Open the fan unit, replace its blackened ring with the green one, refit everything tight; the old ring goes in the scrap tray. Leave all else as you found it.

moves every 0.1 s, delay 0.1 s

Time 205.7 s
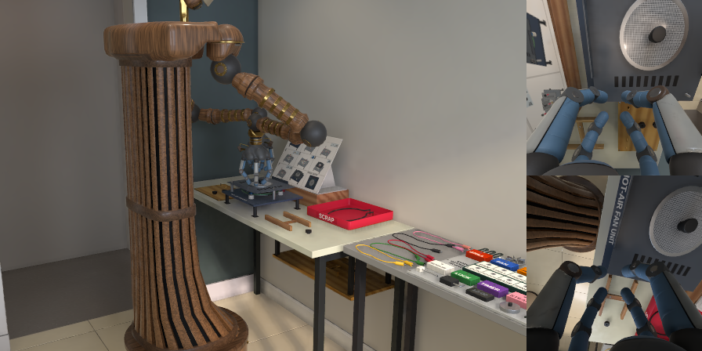C513 R492656898501600501600499507044t500468679i533500679m499532679r468499679e551584812 L492656979501600500477500403042t500531678i530500678m500470679r470500678e395588999

R535500460499482500500 L450501524i501500500m500499500e448491504
R535499460499482500500 L450500524e448488502
R535499460499482500500 L450500524e448486500
R535500460499482500500 L450502523e449486496
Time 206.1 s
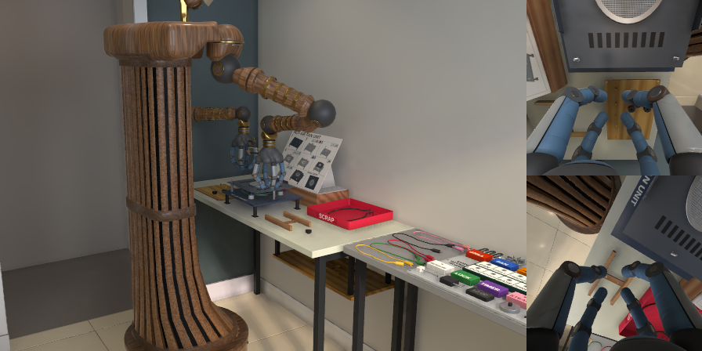C513 R508656880500600501594499534044t500468679i532500679m499532679r468499679e556560791 L470656990501600500478500403043t500532679i531500679m500469679r468500679e370584999

R536500461500482500500 L451506523e450485493
R536500461500481500500 L458518520e459491490
R535499460499481500500 L467533516e471499488
R536499460499481500500e484465469 L481544509501499501500e487509488
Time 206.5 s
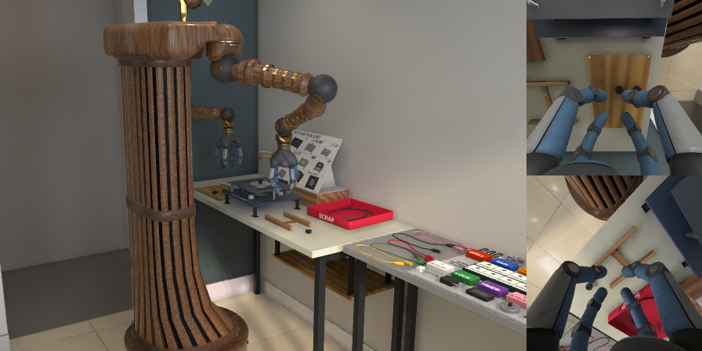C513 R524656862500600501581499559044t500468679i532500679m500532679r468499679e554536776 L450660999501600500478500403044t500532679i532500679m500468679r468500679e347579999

R536500461500482500500e472483459 L493549504e500516489
R535504460500482500500e476485468 L499544499e505516492
R533510462500482500500e480490476 L499533498e505509497
R526524470500483500500e487507485 L499518499e503507496
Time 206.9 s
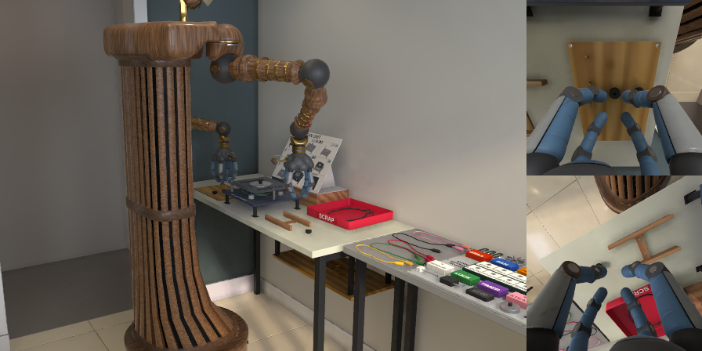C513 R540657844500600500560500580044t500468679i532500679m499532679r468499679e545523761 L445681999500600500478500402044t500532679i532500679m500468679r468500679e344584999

R518538479500484500500e489529489
R509546489500484499500e494542498
R501550496499485499500e493550500 L500499500
R499543500499487499500e495544504
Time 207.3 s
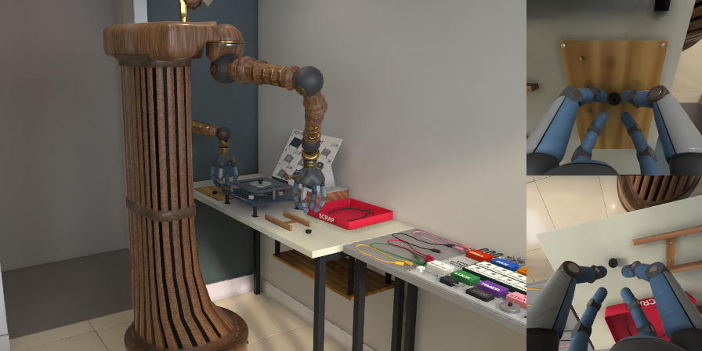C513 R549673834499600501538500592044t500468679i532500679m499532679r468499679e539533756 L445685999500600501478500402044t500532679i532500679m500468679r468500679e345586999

R498532500500489499500 L499500500
R498517501500493499500
R498505501
hold
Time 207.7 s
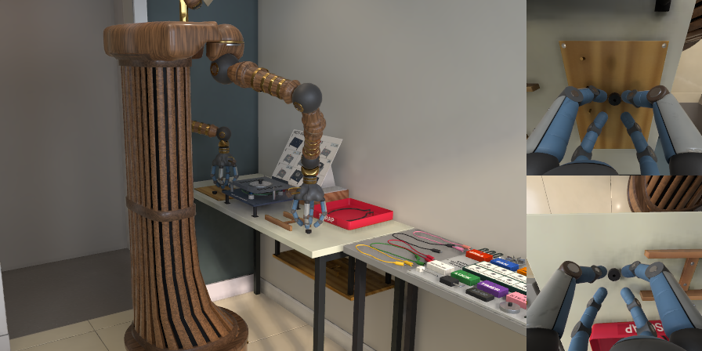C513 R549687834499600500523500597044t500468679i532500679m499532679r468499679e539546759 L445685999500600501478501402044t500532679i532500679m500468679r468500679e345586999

hold
hold
hold
hold
R499499501
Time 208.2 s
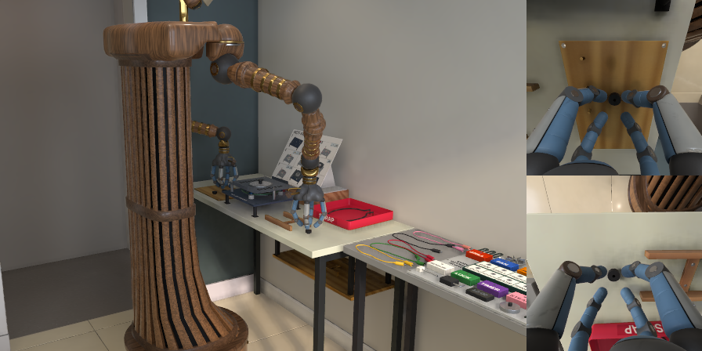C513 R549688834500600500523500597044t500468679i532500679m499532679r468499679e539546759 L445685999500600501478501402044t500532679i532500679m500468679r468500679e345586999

hold
hold
hold
R499505499e493512497 L499506500
R500512499e486523493 L499513500
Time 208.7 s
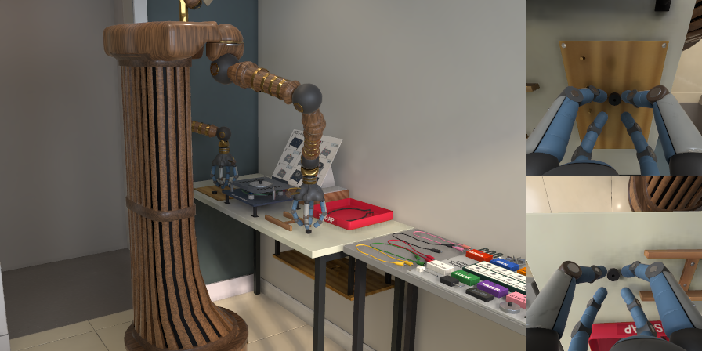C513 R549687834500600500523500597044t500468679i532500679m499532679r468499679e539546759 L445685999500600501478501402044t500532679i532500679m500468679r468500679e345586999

R499514499e489522497 L499514499
R499511500 L499511499
R499507500 L499507500
R500504500 L499505500
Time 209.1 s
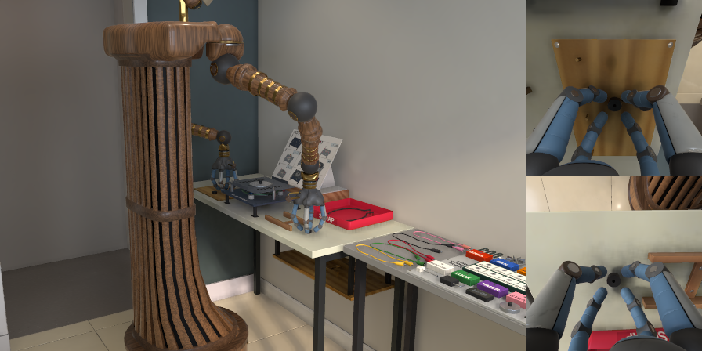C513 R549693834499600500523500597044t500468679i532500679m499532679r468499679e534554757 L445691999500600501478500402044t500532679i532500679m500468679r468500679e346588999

R499502500 L499503500
R498501500
L499500500
hold
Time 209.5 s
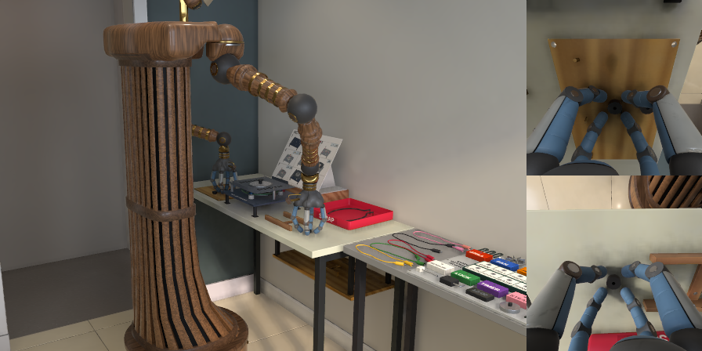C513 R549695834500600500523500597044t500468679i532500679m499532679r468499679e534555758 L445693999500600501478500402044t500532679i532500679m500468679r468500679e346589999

Rt500503500i497500500m501496500r504501500 Lt500498500i498500500m500503500r503500500
Rt500505500i495500500m501494500r506501500 Lt500495500i495500500m500505500r505500500
Rt500505500i494500500 Lm500505500
Rt500505500i494500500m500494500r506500500 Lt500495500i495500500m500505500r505500500
Rt500505500i494500500m500494500r506500500 Lt500495500i495500500m500505500r505500500
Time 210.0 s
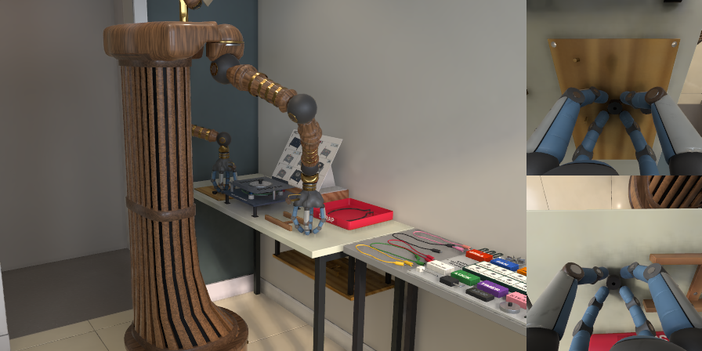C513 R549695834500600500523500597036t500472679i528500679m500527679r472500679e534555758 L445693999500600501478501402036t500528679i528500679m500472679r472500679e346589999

Rt500505500i494500500m500494500r506500500 Lt500495500i495500500m500505500r505500500
Rt500505499i494500499m500493499r507500499 Lt500495500i495500500m500505500r505500500
Rt500505500i494500499m500493499r507500499 Lt500495500i495500500m500506500r505500500
Rt500502499i496500498m500495498r505500498 Lt500495500i495500500m500506500r506500500
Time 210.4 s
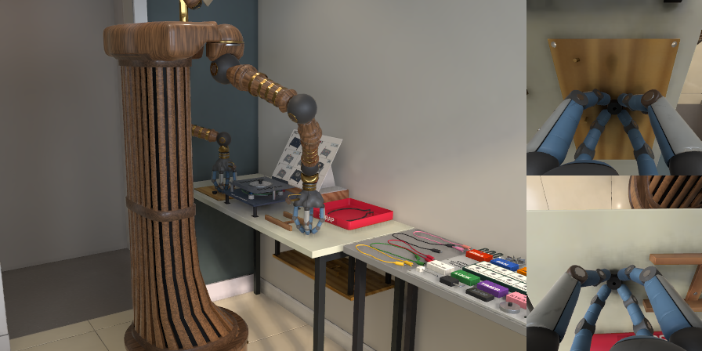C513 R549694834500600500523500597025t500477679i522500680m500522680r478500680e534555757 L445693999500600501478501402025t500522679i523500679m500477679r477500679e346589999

Rt500505497i491501495m499491495r509500495 Lt500499499i499500499m500502499r502500499
Rt500508495i487501493m499487492r513499492 Lt500496497i495500497m500506496r506500496
Lt500493496i490500495m500511494r510500494
Lt500491495i487500493m500513492r513500493
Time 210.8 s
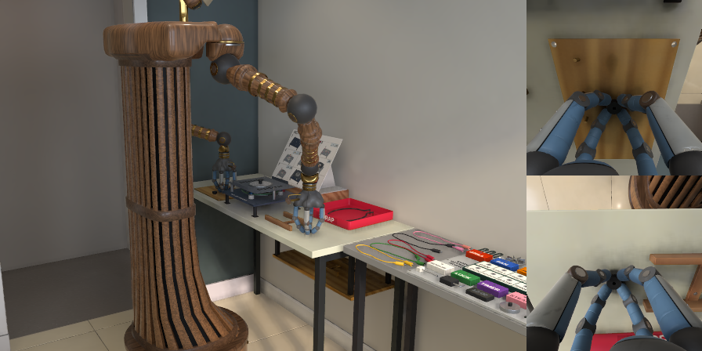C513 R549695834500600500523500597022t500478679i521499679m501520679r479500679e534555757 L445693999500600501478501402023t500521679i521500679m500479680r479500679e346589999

Lm499513493
Rm499489494r511499494 Lt500492496
Li489499494
hold
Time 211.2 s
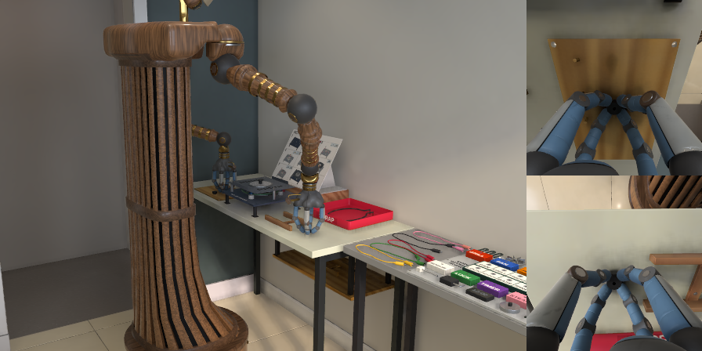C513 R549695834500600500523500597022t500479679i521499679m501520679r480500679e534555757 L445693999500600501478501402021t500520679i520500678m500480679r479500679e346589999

R500497500500499500500 L499498500
R499487500500495500500 L499488500
R499474500500490500500 L498476500500498499500
R499461499500482500500 L498465500500496500500
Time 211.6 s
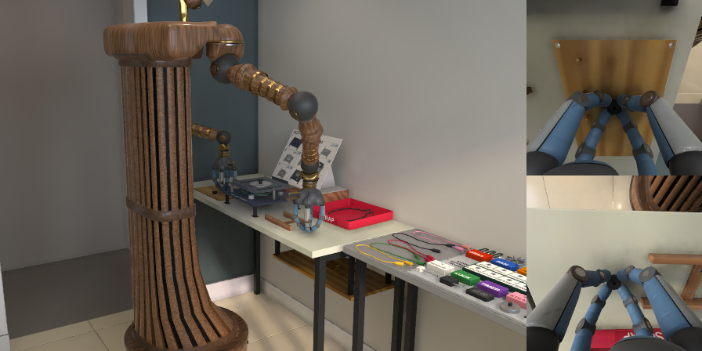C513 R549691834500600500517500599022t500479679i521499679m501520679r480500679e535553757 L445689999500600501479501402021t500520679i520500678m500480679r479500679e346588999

R499452500500474500500e508458496 L499456499499495500500e495488507
R499448502500469500500e508453499 L500452497499494500500e496487508
R496449506500466500500e509454503 L501452494500492500500e499491506
R491455518500464500500e513466512 L505457483500492500500
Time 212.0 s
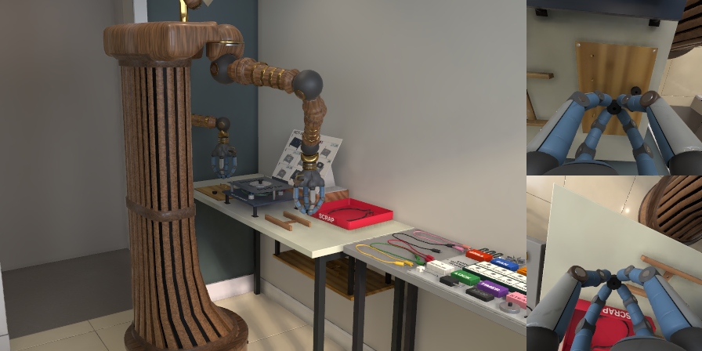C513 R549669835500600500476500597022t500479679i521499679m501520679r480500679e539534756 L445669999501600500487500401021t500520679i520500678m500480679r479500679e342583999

R484465530500462501500e517481518 L508466470500492501500
R480480540500460501500e524498529 L512480460500492501500
R478493546500459500500e533504543 L515492454500492500500
R477498549500459500500 L514498451500491500500
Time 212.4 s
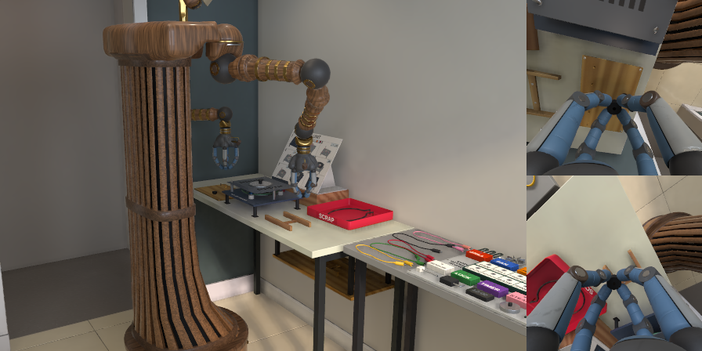C513 R542657849500600500425500566022t500479679i521499679m501520679r480500679e546524764 L449657988500600500500500400021t500520679i520500678m500480679r479500679e346585999

R476498549500459500500 L514499451500492500500
R475499548500458500500 L513500451500492500500
R475499547500458501500 L512502452499493500500e534518493
R476499547500459501500 L511505459499494500500e533507502
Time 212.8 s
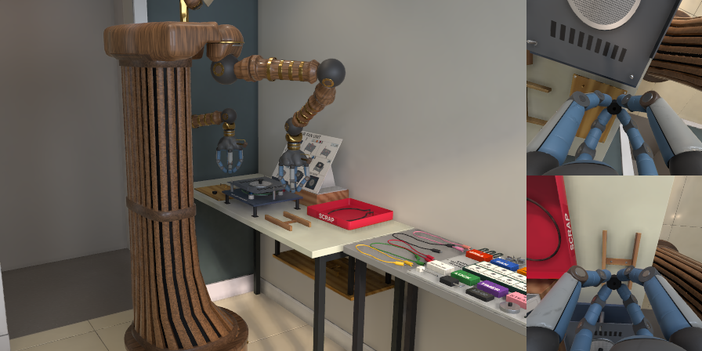C513 R532657872500600499400500506022t500479679i521499679m501520679r480500679e563524791 L455657966500600500513500401021t500520679i520500678m500480679r479500679e359599999

R476499548501460500500 L508509468500494500500e525509497
R476499549501460500500t500508496m498489495r511498495 L504510482500495500500
R475499548501461500500 L500508494
R475499548501463500500e499509560 L498505500499499499500
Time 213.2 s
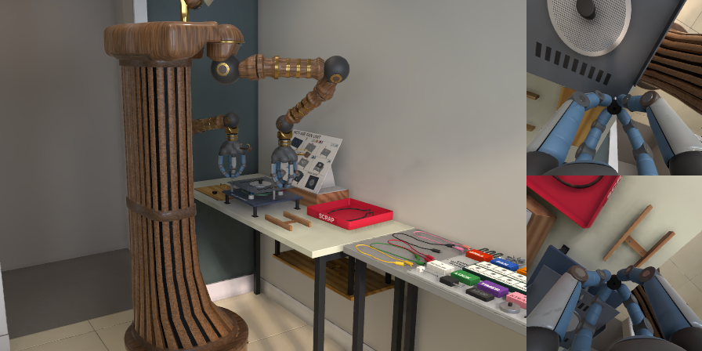C513 R523657893500600500416500446022t500479679i521499679m501520679r479500679e572522825 L459661954499600501521501402021t500520679i520500678m500480679r479500679e369603999

R476500547500465500500e497512552
R479504541500468501500e493506554 Li489500495m499512495r512501494
R483507533501471500500e491500550
R491510518501478500500e494501530 L500500499
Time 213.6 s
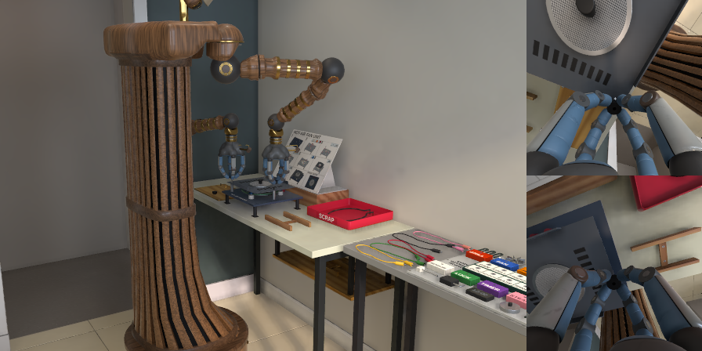C513 R513658914500600499455499411022t500479679i521499679m500520679r479500679e571524852 L458662955500600500522500402021t500520679i520500678m500480679r479500679e368603999

R497510504501486500500e498509507
R500505498501493500500e501509495
hold
hold
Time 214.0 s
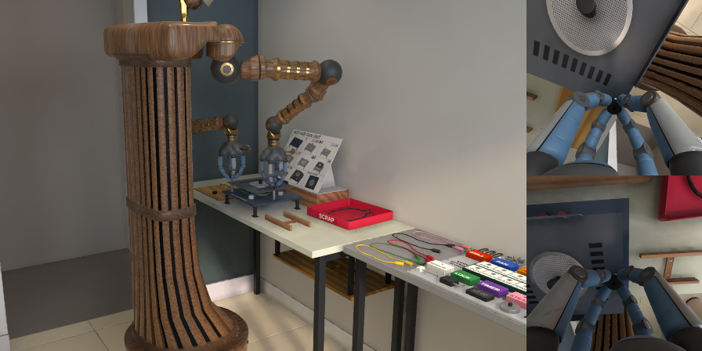C513 R512661917500600500473500404022t500479679i521500679m500520679r479500679e569527859 L458662955500600500522500402021t500520679i520500679m500480679r479500679e368603999

hold
hold
hold
hold
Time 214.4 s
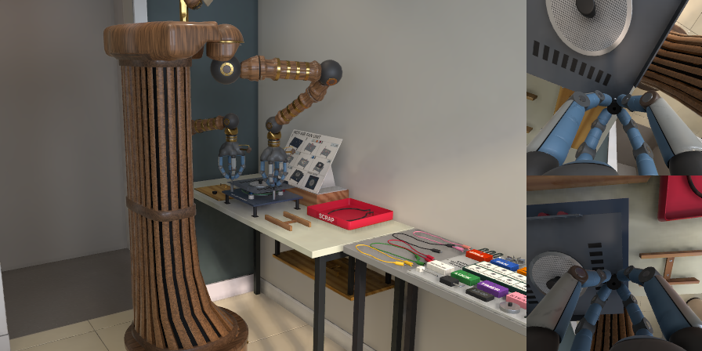C513 R512661917500600500473500404022t500479679i521500679m500520679r479500679e569527859 L458662955500600500522500402021t500520679i520500679m500480679r479500679e368603999

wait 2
R500501499 L499500498
R500503498 L499501498
R499505498 L500504498
R499506499 L500506499
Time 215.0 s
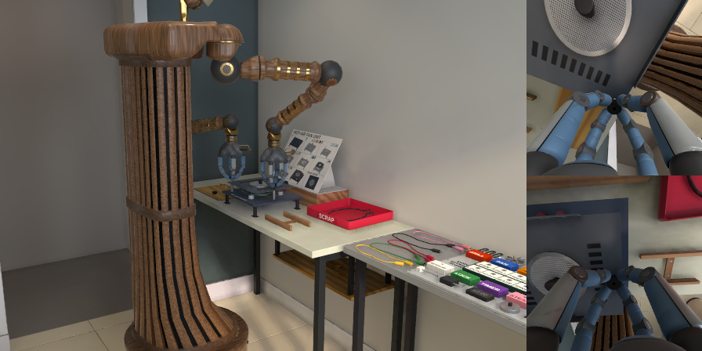C513 R512662916500600500473500404022t500479679i521500679m500520679r479500679e569527858 L458662954500600500522500402021t500520679i520500679m500480679r479500679e368603999

R499506499 L499506499
R499506499 L499506499
L499504499
hold
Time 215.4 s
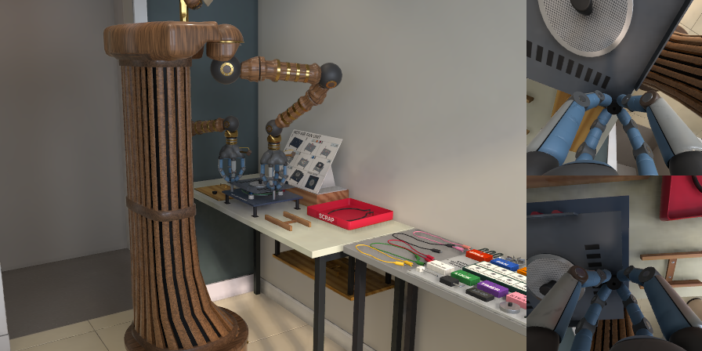C513 R512665916500600500473500404022t500479679i521500679m500520679r479500679e569530859 L458665954500600500522500402021t500520679i520500679m500480679r479500679e368603999

Lm500513493
Ri488500494m500489495r512500494
R499500499500503500500t500510495i486500493m500487493r514500493 L499500499501504500500t500490495i487500493m500515492r514501493
R499500499500523500500t500512494i483500491m500484491r517500491 L500500499500523500500t500488494i484500491m499517490r517501491
R499500500500544500500t500512493i482500490 L500500500500544500500m499518490
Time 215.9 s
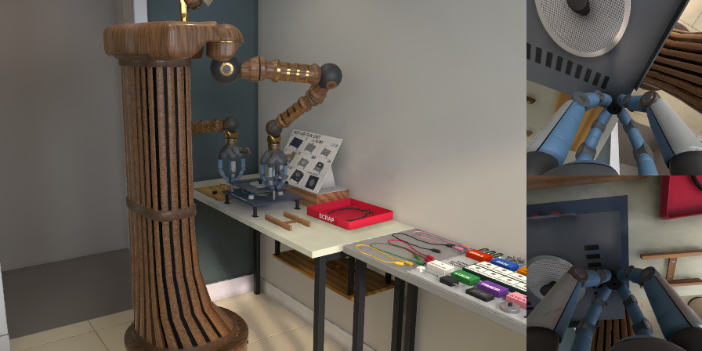C513 R512665916500600500466500406022t500479678i521499679m501520679r480501679e569530858 L458665954500600501514501401021t500520679i520500679m500480679r480500679e368603999

R500500500500552500500i482501490m498484491r517498491 L500500500500552500500m500518490e527458541
R500500499501553500500i482502490 L500500499500553500500t500488493r517500491
R499500499501554500500 L499500500500554500500
R499500499500554500500 L499499500499554500500e534454529
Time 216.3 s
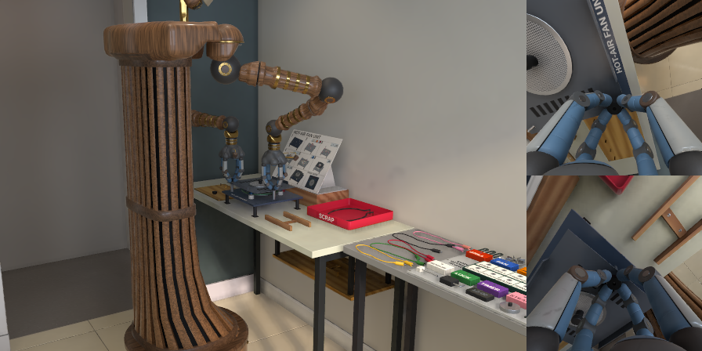C513 R512665916500600500409500459021t500479678i521499679m501520679r480501679e569544846 L458665954500600501439501421020t500520678i520500678m500480679r480501679e379587999

R499500499500553500500 L499499500499554500500
R499500499500553500500 L500500500500554500500
R499500499500554499500e486537478 L500500500500553500500e541454516
R499500499500554499500 L499499500500553500500
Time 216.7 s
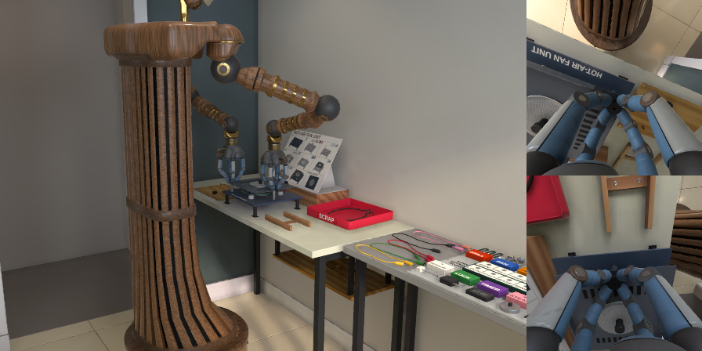C513 R512665917500600500408499540021t500479678i520499679m501520679r480501679e565562833 L458665954501600500400501493020t500520678i520501678m500480679r480501679e395567999

R499500499500553500500i482502490m497484491r517497491 L500499500499554500500
R499500499500553500500 L500500500500554501500e544454504
R499500499500553500500 L499500500500553500500
R499500499500554500500 L500499500500553500500e546457493
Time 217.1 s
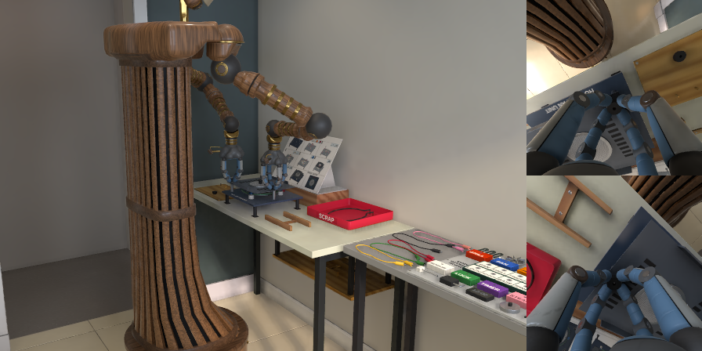C513 R512665917500600500468500595021t500479678i520499679m501520679r480501679e556579823 L458665954500600500428500569020t500520678i520501678m500480679r480500679e414547999

R499500499500554499500 L500499500500554500500
R499500499499553499500 L500500500500554500500
R499500499499553500500e464537493 L500500500500553500500e548459480
R499500499500553500500 L500499500500553500500e545463477
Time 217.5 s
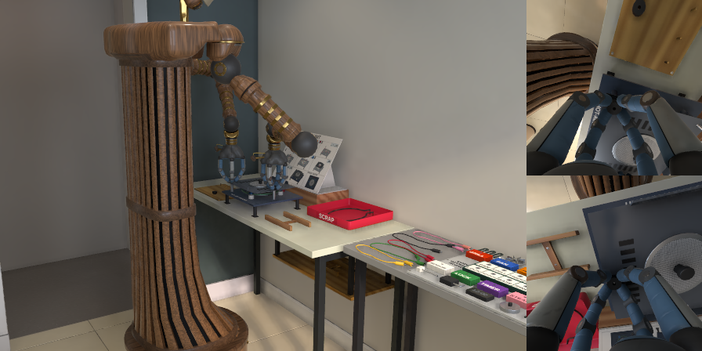C513 R512665916500600500540500592021t500479678i520499679m501520679r480501679e541598816 L458666954500600499492501600020t500520678i520501678m500480679r480500679e433529999

R499500499500550499500 L500499500500551501500e526479485
R498500499500548499500e460531500 L500499500500548500500i483501491m499517490e509494494
R498500500500547499500 L499499500500546500500e503498498
R499500500500546499500 L499500500500546500500e502499499
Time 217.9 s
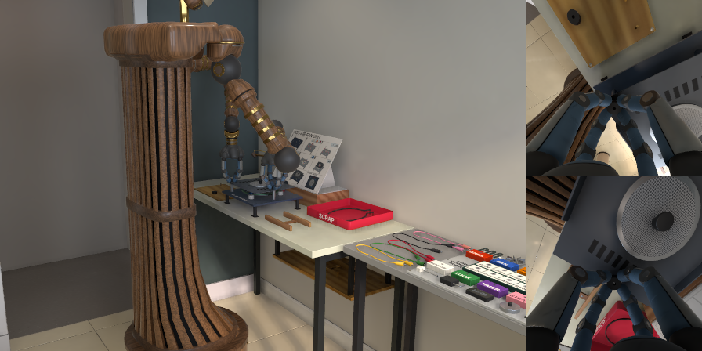C513 R512665916500600500596500527021t500479678i520499679m501520679r480501679e523613814 L458665954499600500572501570021t500520678i520501678m500480679r480500679e445519999

R499500499500546500500 L500499500500547500500e500499500
R499500499500546500500e456523509 L500499500500547499500e500501500
R499500500499542499500 L500499500500542499500e499501500
R499500500499524499500 L500500500500524500500
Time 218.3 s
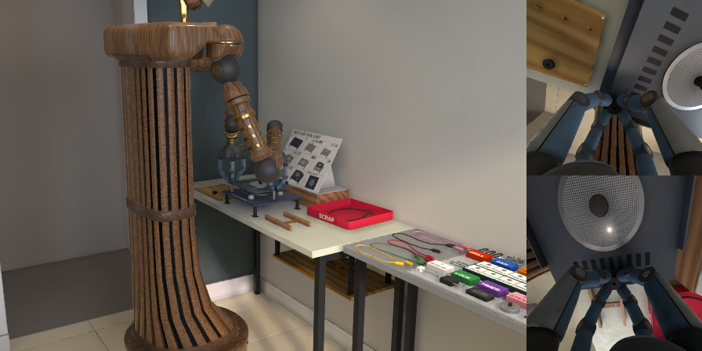C513 R512666916499600500591501458021t500479678i520499679m500520679r480500679e503625816 L458665954500600500600500505021t500520678i520501678m500480679r480500679e446519999

R499500499500507499500 L500500499500507500500
L500499499
hold
R499500500500499500500t500508496i488502493m498488494r512498493 Lt500491496i488501494m500513494r512500494e497503501
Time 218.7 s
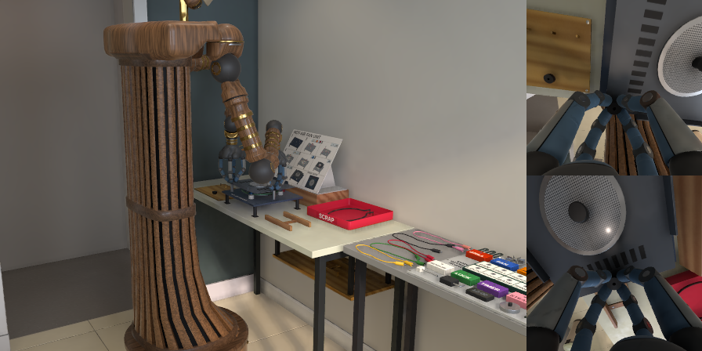C513 R512666916500600500584500445021t500479678i520500678m500520679r480500679e498626818 L458666954499600500600501492020t500520678i520501678m500480679r480500679e446519999

R499500500500498500500t500502499i496500498m500496498r504499498e506500501 Lt500498499i497500498m500504498r504500498e492506505
R499500499500498500500t500499500i501500500m500501500r499500500e512495498 L500499500500498500500t500501500i501500500m500499500r499500500e490508506
R499500499500498500500t500499500i501500500m500501500r499500500e513493497 L500500500500497500500t500501500i501500500r499500500e489510506
R499500499500493500500t500498500i502500500m500502500r498500500e517492498 L499500499500492499500t500502500i502500500m500499500r498501500e485512508
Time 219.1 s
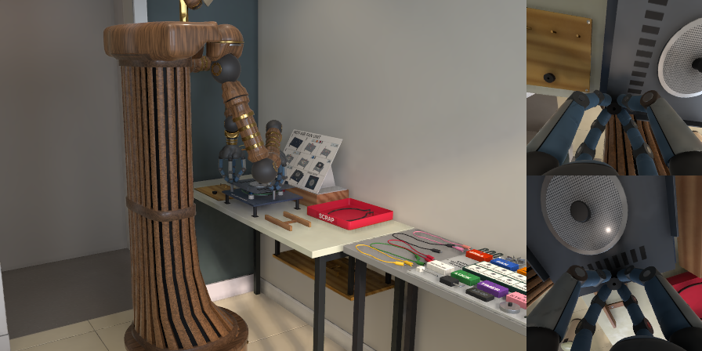C513 R512666916500600500585500447024t500478678i522500679m500521679r478500679e500626818 L458665954499600500600501493024t500521679i521500679m500478679r478500679e443521999

R499500500500475500500t500498500i502500500m500502500r498500500 L499500499501474499500t500503500i502500500m500498500r498501500
R499500500501457500500t500493500i507500500m500507500r492500500 L499500499500457500500t500506500i506500500m500493499r493501499
R500499499500451501500t500493500i507500500m500508499r492500499 L499499500500451500500t500506500i507500500m499492499
R500499499500450501500t500496500m500506500r494500500e548469499 L499499500500450500500t500505500r494500500
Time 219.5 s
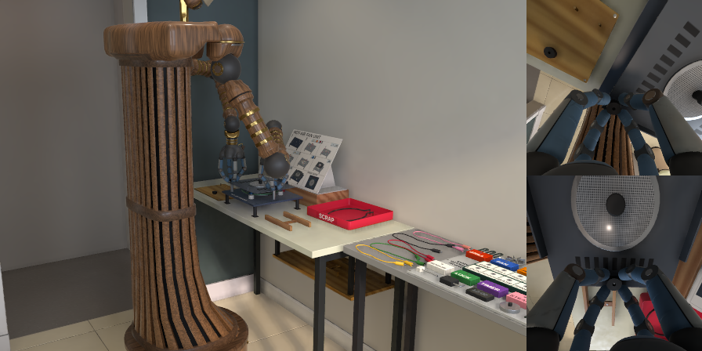C513 R512666916501600500600499491033t500473678i526500679m500526679r474500679e513619815 L459665955499600500592501539032t500526679i525500679m500474679r474500679e432530999

R499499499500450501500i502500500r498500500 L499500499500450500500m500497500
R499499499500450501500 L499500499501451500500
R499499499501450501500 L499500499501451499500
R500499499501450501500 L499500498501450499500
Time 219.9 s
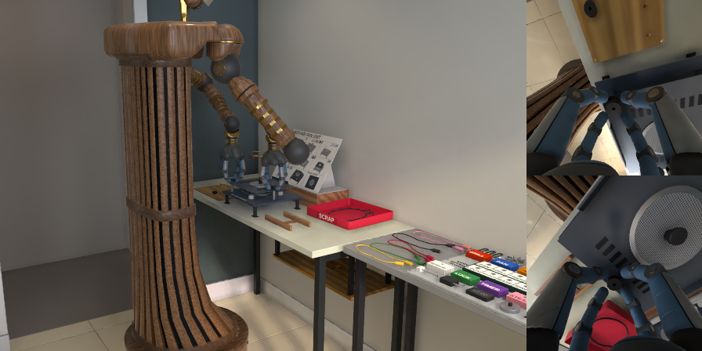C513 R512666916501600499577500564040t500471678i530500679m500530679r470500679e533605815 L458665955499600500538501592040t500529679i529500679m500470678r470500679e414547999

R500498499500450501500e537461512 L499499498500450500500
R499499499500452500500e531466513 L500499499500451500500
R500499500500456500500e522474510 L499500500500455500500
R499499499500459501500 L499500499501459500500
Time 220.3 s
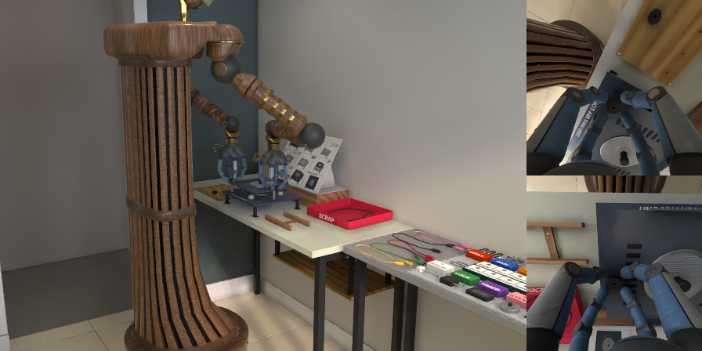C513 R512666916501600500512500599040t500471678i530500679m500530679r470500679e549589819 L458665955500600499463501593040t500529679i529500679m500470678r470500679e396565999

R500499499500457501500 L500499499501458500500
R500499499500453500500 L499500498500454500500
R500499499500454500500 L499500499501454500500
R499499499500457500500 L499499499501457500500e480530478
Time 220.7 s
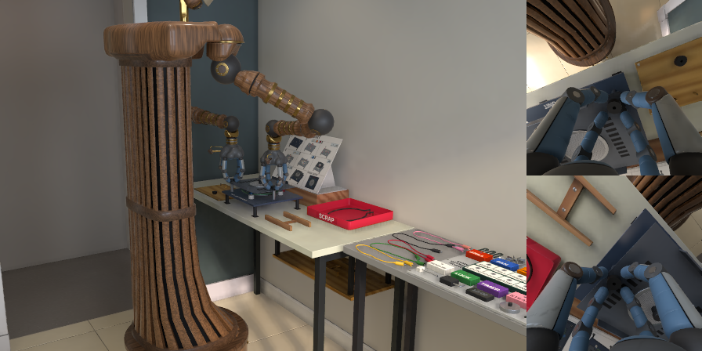C513 R512665916501600500445500584040t500471678i530500679m500530679r470500679e558576825 L458665954500600499412501548040t500529679i529500679m500470678r470500679e382581999

R499499500500459501500 L499499499501459500500
R499499499500456501500 L499500499501456500500
R500499499500452500500 L500500499501452500500
R500499499500450500500 L500499499501451500500
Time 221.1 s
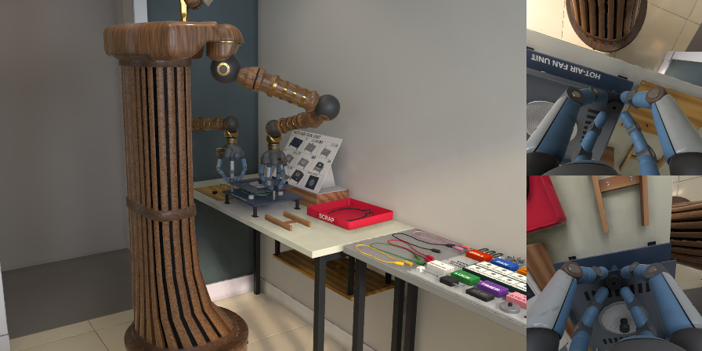C513 R512665916500600500408500539040t500471678i530500679m500530679r470500679e565562833 L458665955500600499400500491040t500529679i529500679m500470678r470500679e372596999

R499498499500450500500 L499499499501450500500
R499498499500450500500e506464529 L499500499500450499500
R499499499500450500500 L499500499501451500500
R500499500500451501500 L499499499501451500500
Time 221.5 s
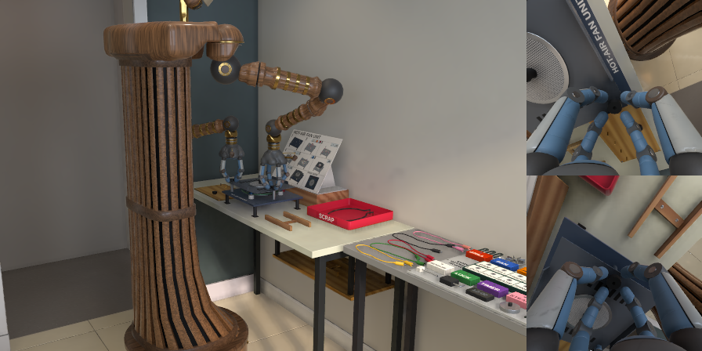C513 R512665916501600500411501454040t500471678i530500679m500530679r470500679e569546845 L458665955501600500443500418040t500529679i529500679m500470678r470500679e363611994

R500499500500456501500t500502501i497500500m500496500r503500500 L500499499501455500500t500497500i497500500m500502500r503500500
R500499499500473500500t500508501i491500500m500491500r509500500 L500499499501473500500t500491500i491500500m500508500r509500500e501510481
R499499499500490500500t500507500i494500500m500493500r506500500 L499500499500491500500t500489500i489500500m500511500r512500500e503500502
R499499499500499500500t500505498i493500497m500493497r507500497 L499500499t500495500i495500500m500511500r505500500e503495511
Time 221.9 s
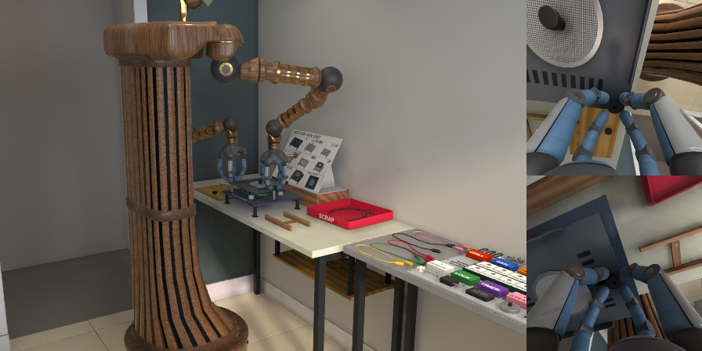C513 R512665916500600500447500415031t500475679i525500679m500525679r475500679e570534855 L458665955500600500493500400031t500524679i525500679m500473679r475500679e360620980

R499500499500507500500t500503500i498500500m500497500r503500500 L499500499500507500500t500500499i495500500m500505500r506500500e504492516
R499500499500527500500t500501500i496500500m500495500r504500500 L499500500500527500500t500498499i497500499m500501499r504500498
R500499500500546500500t500502499i498500499m500498499r502500499 L499500499500546500500t500492497i490500495m500507495r510499495
R500500499500553500500t500506496i491500494m500491494r508500495 L500500499500553500500t500487495i484500491m500513492r516499491
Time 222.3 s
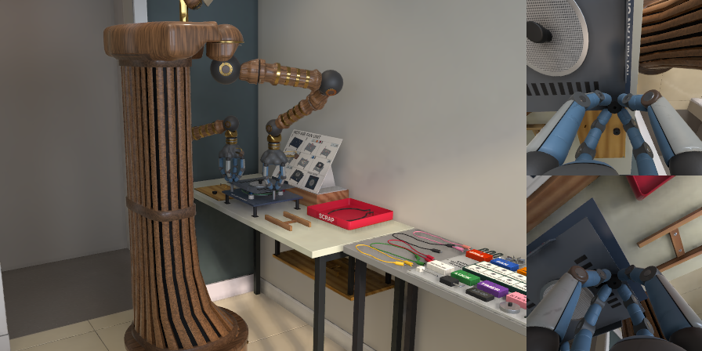C513 R512665916500600500432500426024t500478679i522500679m500522679r478500679e570537852 L458665955500600500475500403024t500522679i521500680m500479679r479501680e362615988

R499500499500554500500t500510493i485501490m499485490r514499491e496534473 L500499500500554500500t500487493i481500489m500517490r519499489
R499499499500554499500t500510495i485501492m499484491r515499492 L500499500500555499500i482501490
R499499500500552499500 L499499500499553499500m500516491r518500490
R499498499500547500500r513499493 L500498500499548500500
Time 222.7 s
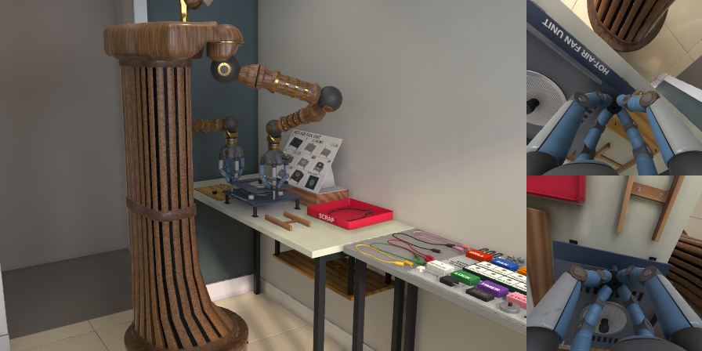C513 R512665916500600500400500500021t500480677i520500677m500520677r480501677e568553839 L458665954500600501412501453021t500520679i520500679m500480678r480500679e370600999

R499499499500543500500t500509495 L500499500500544500500e518473524
R499499499500544500500 L500499500500545500500
R499499499500549499500 L500499500499549500500
R499499499500552499500 L500499500499553500500
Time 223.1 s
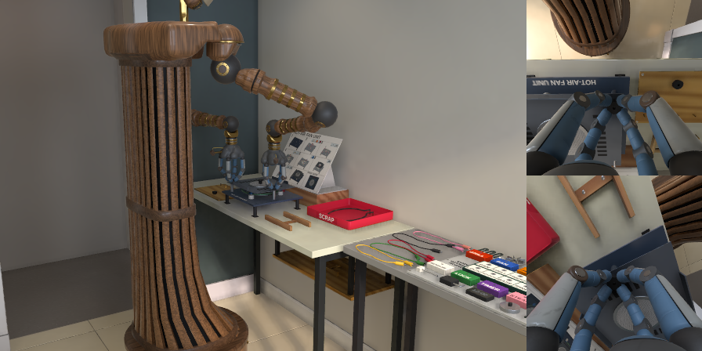C513 R512665916500600500432500573021t500480678i520500677m500520678r480500677e562568829 L458665954500600500405500532021t500520678i520500679m500480678r480500679e380586999

R499499499500553500500 L500499500500554500500
R499499499500554500500e474538484 L500499500500554500500
R499499499500554499500 L500498500499554500500
R499499499500553499500 L500499500499554500500
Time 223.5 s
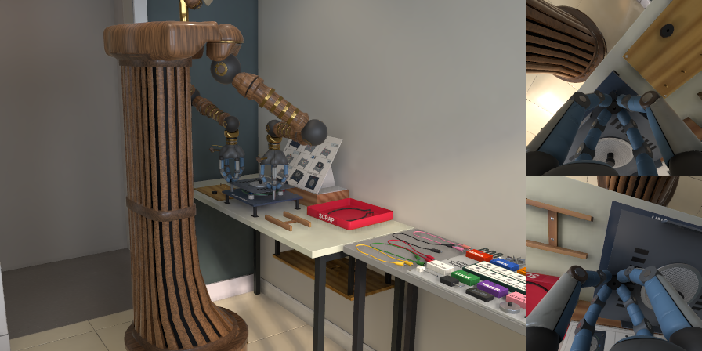C513 R512665916500600500508500600021t500480678i520500677m500520677r480500677e551586820 L458665954499600500459500591021t500520678i520500679m501480678r480500679e396566999

R499499499500553500500 L500499499500554500500
R499499499500553500500 L500498500500554500500
R499499499500554499500 L500499499499554500500
R499499499500554499500e458534499 L500499499499554500500
